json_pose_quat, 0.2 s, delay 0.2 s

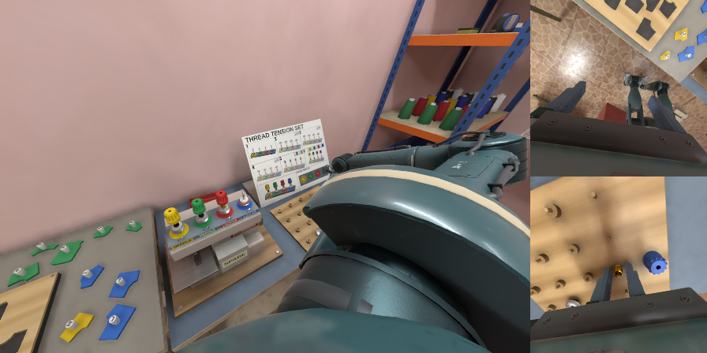R 190 -615 811, -1 0 -100, -34 -94 0, 25. L 323 329 1112, 0 0 -100, 0 -100 0, 110. Base. Head -51 37. Camera 84 -68 1339, 50 -62 -60, -78 -63 0
{"right": {"position": [0.190, -0.615, 0.811], "rotation": [0.002, -0.985, 0.175, 0.003], "gripper": 0.025}, "left": {"position": [0.323, 0.329, 1.112], "rotation": [0.000, -1.000, 0.000, 0.000], "gripper": 0.110}, "base": [0.000, 0.000, 0.000], "head": [-0.890, 0.647]}

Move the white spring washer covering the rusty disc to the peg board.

{"right": {"position": [0.190, -0.615, 0.821]}, "head": [-0.888, 0.647]}
